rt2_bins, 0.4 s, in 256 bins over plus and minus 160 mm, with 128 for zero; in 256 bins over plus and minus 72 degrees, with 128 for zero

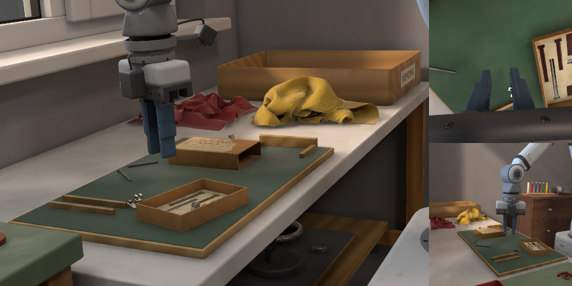R 504 -25 77, -1 -3 -100, -90 43 0, 22. Camera -14 791 321, 46 -86 -25, -89 -46 -6

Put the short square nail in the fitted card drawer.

0 175 76 127 130 127 109 203
